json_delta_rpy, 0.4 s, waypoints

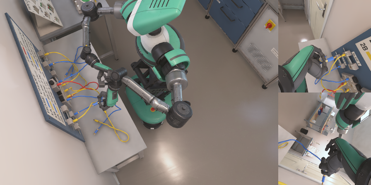R 385 106 1103, 36 89 -29, -93 38 0, 15, tips 18 26 106, 17 68 108, 7 43 74, -10 40 66, -21 39 60. L 468 190 1145, 64 -40 -65, -11 -89 44, 0, tips 17 -40 106, 20 -53 108, 6 -45 62, -10 -43 55, -23 -42 51. Base. Camera 428 619 2209, -15 -33 -93, -88 47 -2

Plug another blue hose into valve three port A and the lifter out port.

{"right": {"position": {"x": 0.3, "y": 0.3, "z": 0.3}, "rotation": {"roll": 0.0, "pitch": 0.0, "yaw": -0.1}, "thumb": {"thumb_x": 0.0, "thumb_y": -0.2, "thumb_z": 0.0}, "index": {"index_x": 0.0, "index_y": -0.8, "index_z": -0.4}, "middle": {"middle_x": 0.0, "middle_y": 0.5, "middle_z": -0.7}, "ring": {"ring_x": -0.1, "ring_y": 0.1, "ring_z": -0.3}, "little": {"little_x": 0.2, "little_y": -0.1, "little_z": 0.0}}, "left": {"position": {"x": 0.0, "y": -5.4, "z": 106.1}, "rotation": {"roll": -6.9, "pitch": -2.1, "yaw": -10.2}, "grip": 0.01, "thumb": {"thumb_x": 3.7, "thumb_y": -20.2, "thumb_z": -14.3}, "index": {"index_x": 2.7, "index_y": 19.2, "index_z": -14.3}, "middle": {"middle_x": 0.0, "middle_y": 0.0, "middle_z": 1.0}, "ring": {"ring_x": -0.1, "ring_y": -0.2, "ring_z": -0.3}, "little": {"little_x": 0.4, "little_y": 0.1, "little_z": 0.2}}, "base": {"forward": 0.1, "left": 0.1, "turn_left": 0.0}}
